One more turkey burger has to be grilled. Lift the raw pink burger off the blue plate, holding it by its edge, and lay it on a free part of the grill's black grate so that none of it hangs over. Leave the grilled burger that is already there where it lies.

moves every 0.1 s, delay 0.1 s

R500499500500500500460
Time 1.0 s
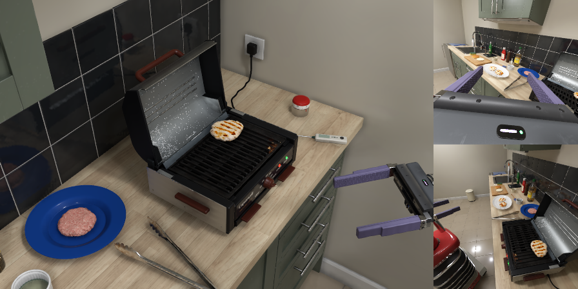C539 R562684420402512488488500599128

R498499502501500500460
R494499504502499499460
R486501509504497498460
R477504514506496498460
R468507519508496497460
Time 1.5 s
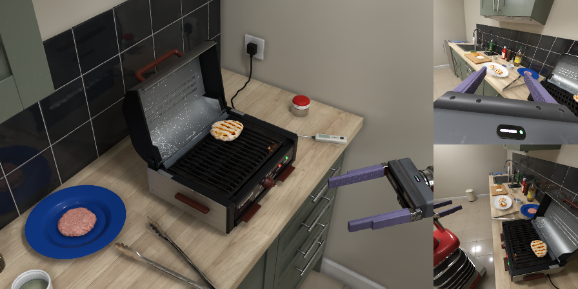C539 R558684423402515486485495599104

R460509522510495496460
R455511524511495496462
R453512523512496497500
R453512522513496498500
R452511522513496498500
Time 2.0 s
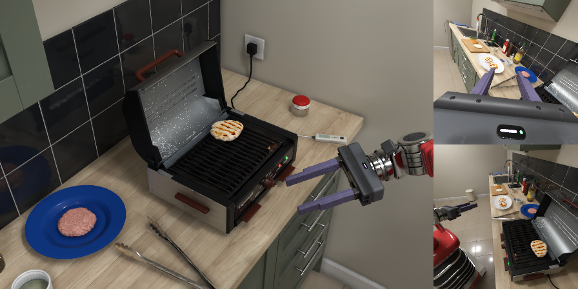C539 R535690435405524480475478594059

R451512521513497498500
R451512520513498498500
R451512519513498498500
R451512519513498498500
R451512518513498499500
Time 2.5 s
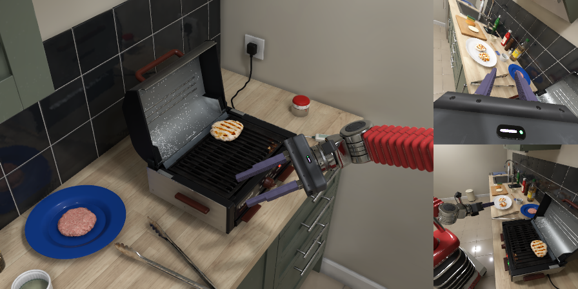C539 R509697446408533481468458585052

R450512517513499500500
R449512517513499500500
R449511516514499500500
R450511516514500500500
R450512515514500501500
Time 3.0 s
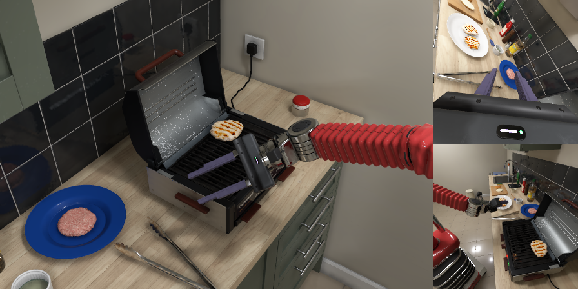C539 R482703455409539487464440571052

R449513515513500501500
R449512515513500501500
R449512515514501501500
R450513515515501501500
R450514514514501502500
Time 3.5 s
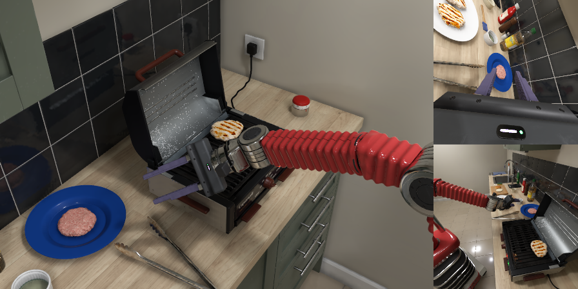C539 R455711464409541496464424554052

R450515514514502502500
R450516514515502502500
R450516513515502502500
R451518514514503502500
R452520514515504502500
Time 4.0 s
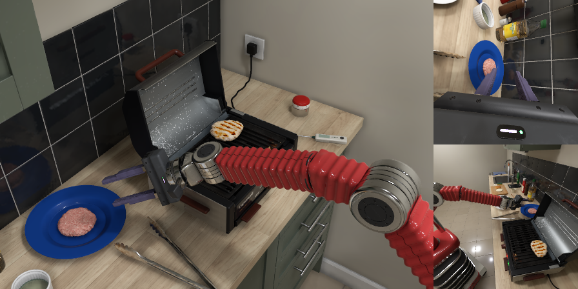C539 R428720471408538509466412533052

R455522513515504502500
R460522512514504503500
R467520511512504503500
R474517508509503502500
R482512506506503501500
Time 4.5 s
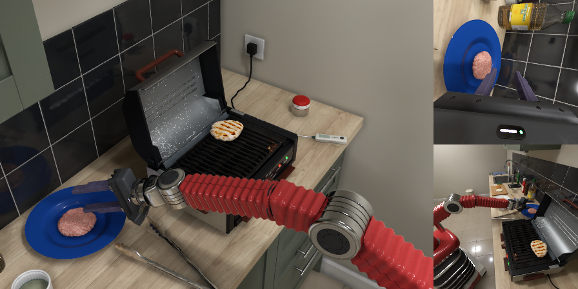C539 R407732477408532523470405513052

R489507505504502501500
R494502503503501501500
R498501501
hold
R500498500
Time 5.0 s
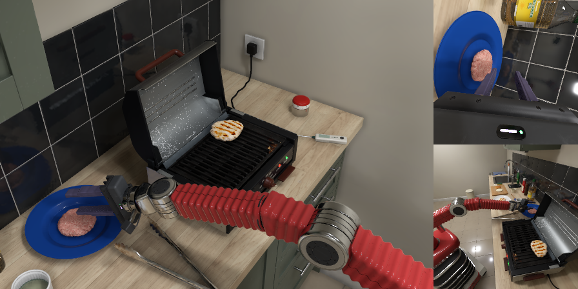C539 R403736479408530527471405508052

hold
hold
R498500500
R494502501
R489509501
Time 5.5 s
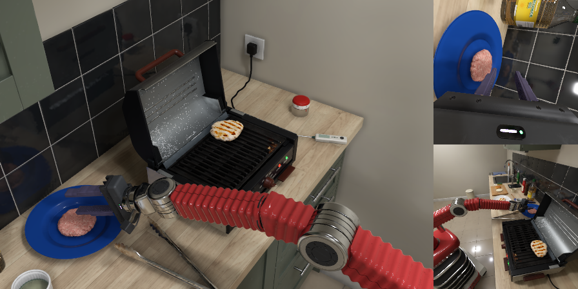C539 R402736479408530527472404508052

R485517502
R487519502
R493516501
R499509500
R505504499500500499500
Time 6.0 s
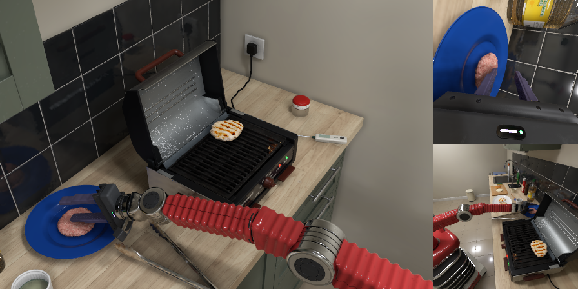C539 R397744480408530527471405508052

R509502499499500497500
R510503499498501494500
R509502498498502493500
R508502498498502493500
R508502498498502493500
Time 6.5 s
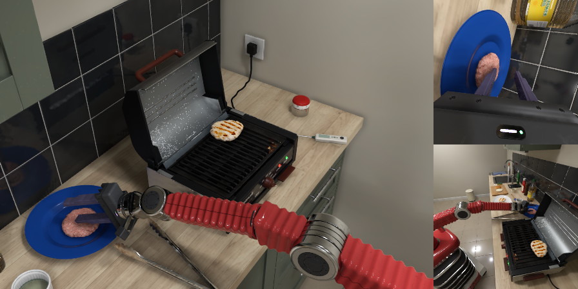C539 R400745479411536528465407511052

R508502499497503492500
R510502499497503491500
R513502500496504489500
R515502499497504489500
R514501499498503492500
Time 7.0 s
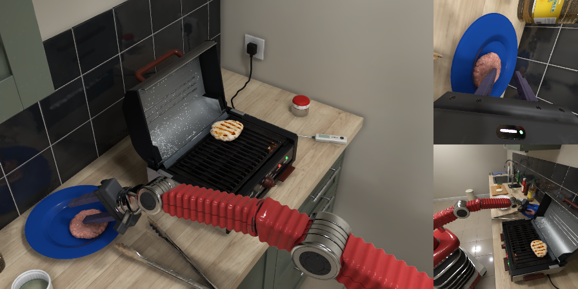C539 R405746479420551530452414518052

R510497499
R505491499499501498500
R498485500500501500500
R490480501501501503500
R488490501502501506500
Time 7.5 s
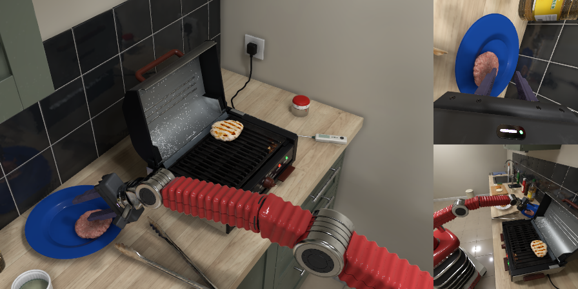C539 R407742479423555531449416521052

R490506500502501506500
R493513501501501504500
R497513500500501502500
R502507500
R507502499499500498500
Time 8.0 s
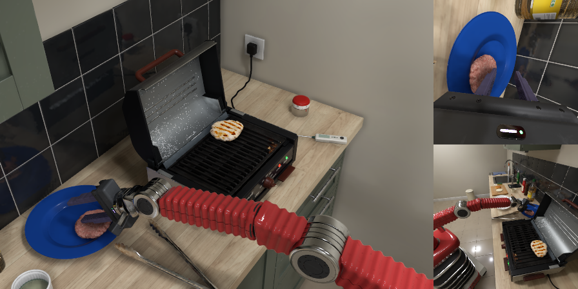C539 R404745480419549534456413520052

R511502499498501493500
R514502498497502489500
R514502498497502490500
R513501499497501493500
R508495499499500497500
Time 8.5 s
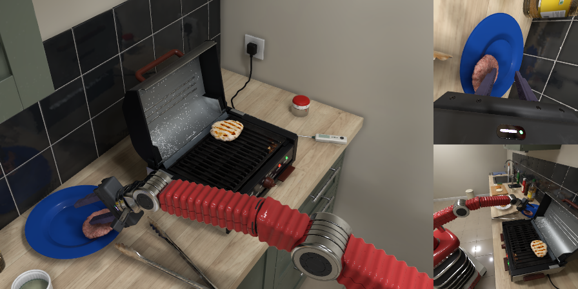C539 R409746479427560533446420525052

R502487499502498500500
R496482498505496504500
R492480499508493507500
R487485500509493508500
R482489501508494507500
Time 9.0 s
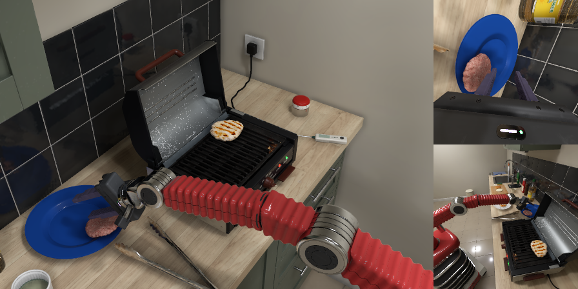C539 R408739479421553532449415514052

R481494500506496505500
R487497500
R494499500
hold
hold
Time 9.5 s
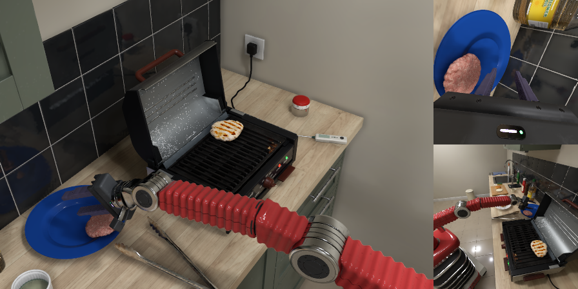C539 R402738479417546532453412506052

R500498500
hold
hold
hold
hold
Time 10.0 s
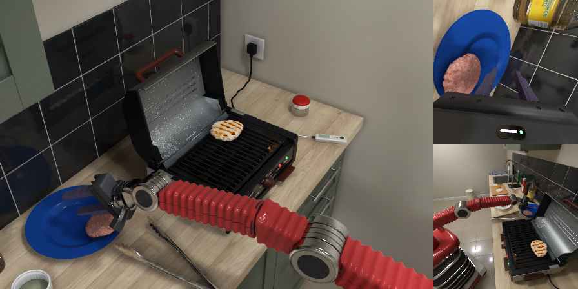C539 R402738479417546532453412506052

R500497499
hold
hold
R500499500
hold
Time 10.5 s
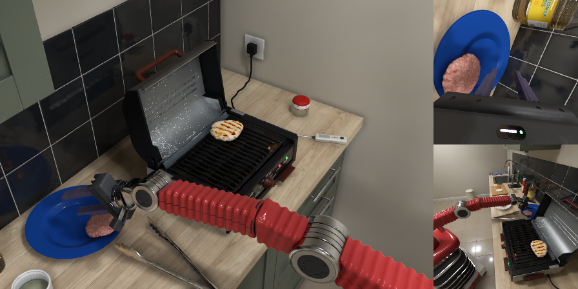C539 R402737479417546532453412506052

R500500500
R499503501
R498507502500500501500
R498513502499500503500
R499517502499500503500
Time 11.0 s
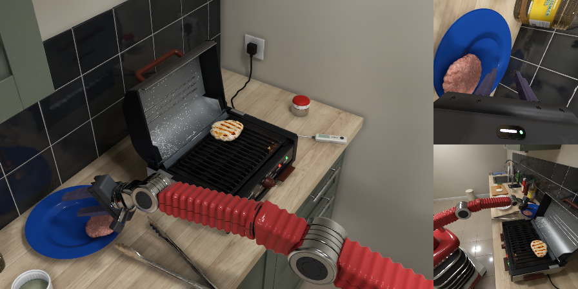C539 R401740480417545532454411506052

R499515501
R501510500
R505505499500501499500
R510501498499502497500
R513499496499502492500
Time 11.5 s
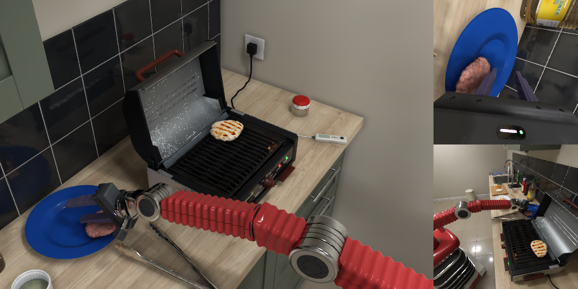C539 R402746480416544532455411507052

R515499498499503487500
R516499499500505485500
R517499500500505485500
R515497500500504489500
R513495499499502494500
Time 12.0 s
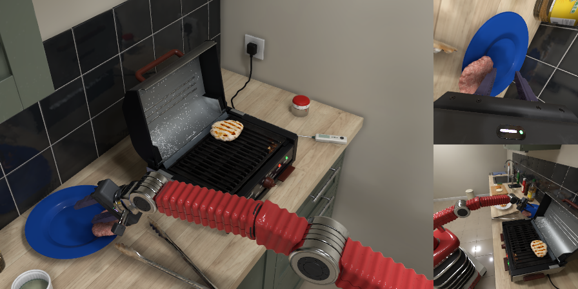C539 R410746479431562537437423512052

R509487498
R508480498498501499500
R518478494493504498500
R530479490489505498500
R537485488490505498500
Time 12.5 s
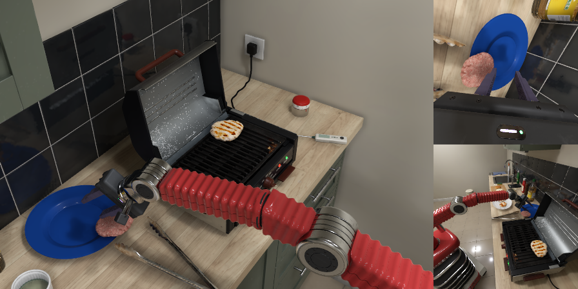C539 R418738477435568535435427520052

R539494487492504498500
R538498486494502498500
R536500488496501498500
R527502490
R517502494
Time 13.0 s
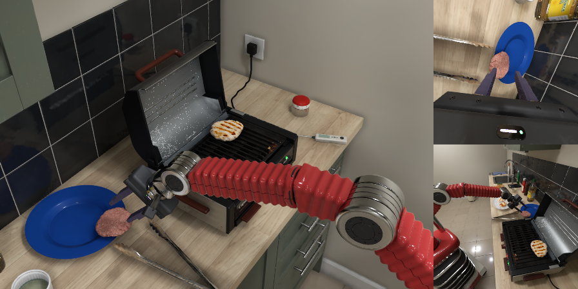C539 R437737470438573530435431532052

R508501497
hold
hold
hold
R499503500
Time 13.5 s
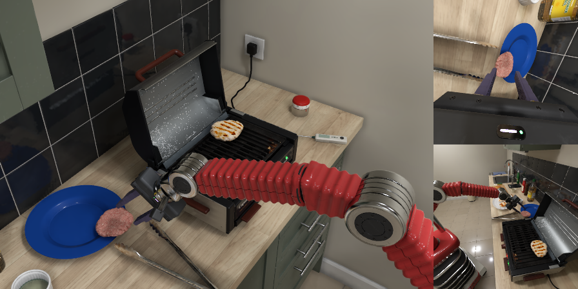C539 R440737469439573530434432532052

R497508501
R496515501
R495520501
R494522502
R493521503
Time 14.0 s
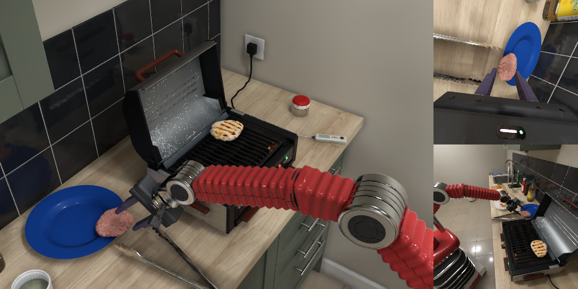C539 R438745470439573530434432532052

R490516505
R487510506
R489504505
R493501503
R497499501
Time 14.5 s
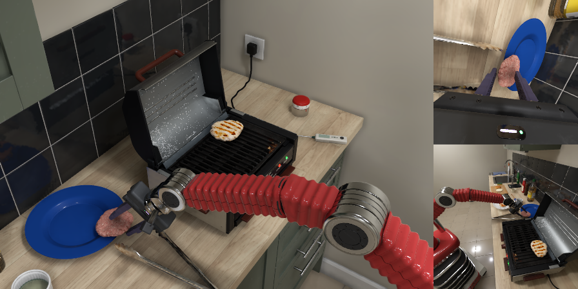C539 R433751473439573530434432532052

hold
hold
hold
R500498500500500500464
hold
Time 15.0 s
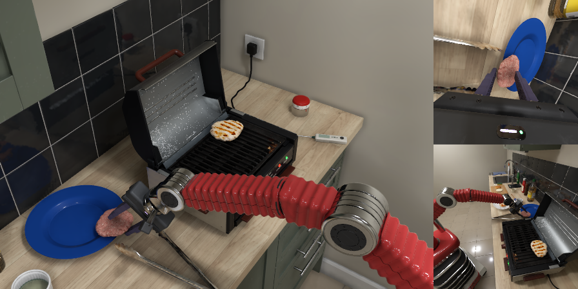C539 R432752473439573530434432532052

hold
hold
R500499499
hold
hold
